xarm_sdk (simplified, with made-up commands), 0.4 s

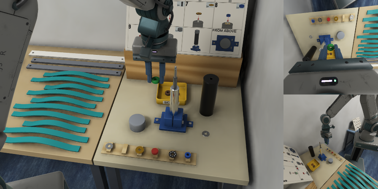R 367 -411 238, 0 -1 -100, 41 91 0, 23. Base. Camera -243 -248 762, 72 -14 -68, -24 -97 -5
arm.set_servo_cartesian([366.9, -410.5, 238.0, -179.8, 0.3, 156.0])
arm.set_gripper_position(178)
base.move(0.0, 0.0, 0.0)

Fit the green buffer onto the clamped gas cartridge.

arm.set_servo_cartesian([390.1, -471.9, 281.8, -179.7, 0.4, 155.9])
arm.set_gripper_position(0)
